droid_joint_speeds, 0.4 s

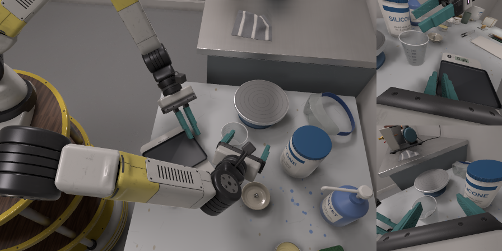R joints -2 64 3 65 63 46 67, 823 99 122, 29 78 -55, 94 -35 0, 94. L joints 33 50 13 112 88 35 19, 656 150 49, 51 -63 -58, -77 -64 1, 15. Camera 731 -297 847, -10 51 -86, 99 14 -3

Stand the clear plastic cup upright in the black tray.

[0.11, -0.23, 0.16, 0.64, 0.28, -0.23, -0.50, 0.00, 0.09, -0.31, -0.14, 0.02, -0.47, 0.24, 0.47, 0.50]
